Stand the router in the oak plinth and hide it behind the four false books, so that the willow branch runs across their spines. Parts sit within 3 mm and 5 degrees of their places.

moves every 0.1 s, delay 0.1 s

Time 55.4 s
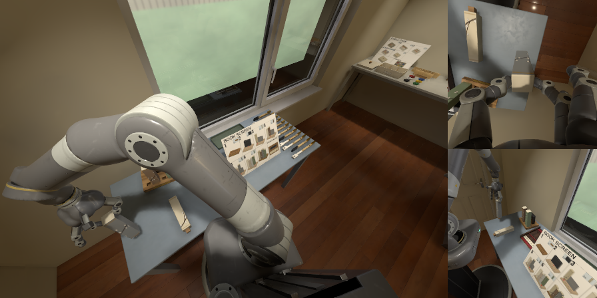C551 R387660290503600496425500434037t500468675i530595676m500529678r470594676e475549294

hold
hold
hold
hold
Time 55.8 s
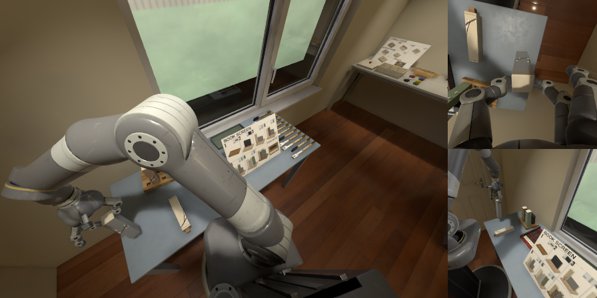C551 R387660290503600496425500434036t500469675i530595676m500528677r470594676e474549294

hold
R504494510t500519494m500470489
R509487520t500520493m500469488
R515478533500502501500t500521493
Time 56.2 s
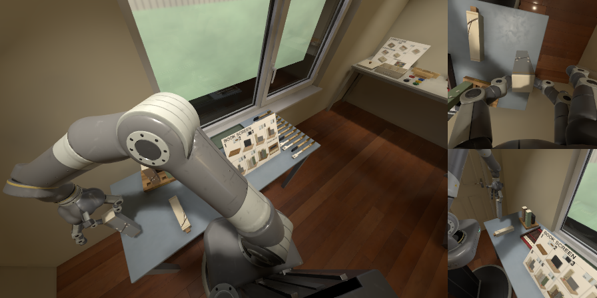C551 R389657294503600496425500434035t500469675i530595676m500528677r470594676e477548295

R520470542501503501500
R522465547501504501500
R522463548501504501500
R521462548501504501500
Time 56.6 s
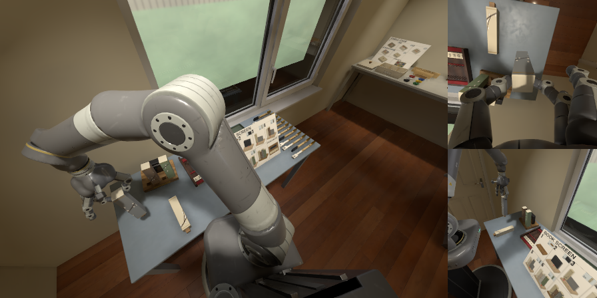C551 R398643313500600498422499438035t500469675i530595676m500528677r470594676e489541297

R520461547502505501500
R518460547502505501500
R516460548502506501500
R514463550502507501500
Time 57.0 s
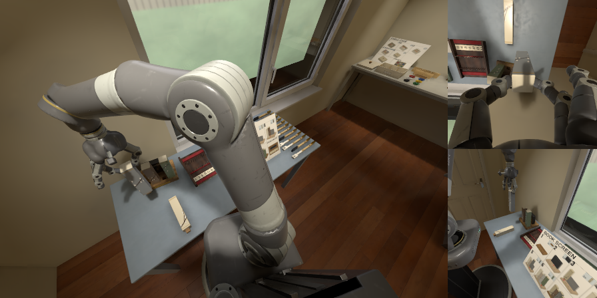C551 R406625334498600500417498444035t500469675i530595676m500528677r470594676e497538297

R511467551503507501500
R504476548503507501500
R499486543503507502500
R495495534502505501500
